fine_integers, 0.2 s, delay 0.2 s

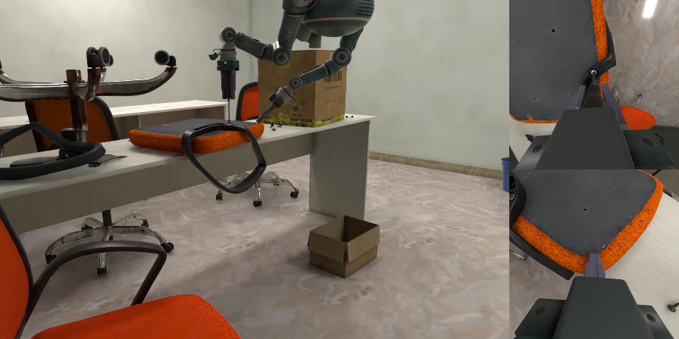R 305 131 832, 46 53 -71, 76 -65 0, 0. L 241 352 957, 0 2 -100, -97 -25 -1, 30. Camera -1031 1351 1075, 72 -64 -25, -67 -74 -1
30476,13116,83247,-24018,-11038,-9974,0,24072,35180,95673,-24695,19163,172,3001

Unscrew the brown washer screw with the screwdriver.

30432,13101,82160,-24161,-11096,-9768,0,24007,35509,95667,-26879,16195,-48,28
